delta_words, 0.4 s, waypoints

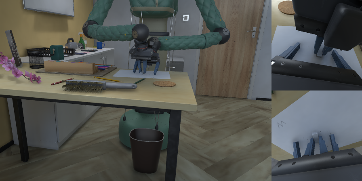R 43 200 1114, 9 97 23, -94 0 35, 16. L 55 203 1113, -27 67 -70, -93 0 36, 109. Base. Camera 958, 1 27 96, 100 -2 0

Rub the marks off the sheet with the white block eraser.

R right 12 down 1 near 5 tipaway 0 close 16 L right 2 down 14 tipaway 1 tipright 1 open 1 B500500500
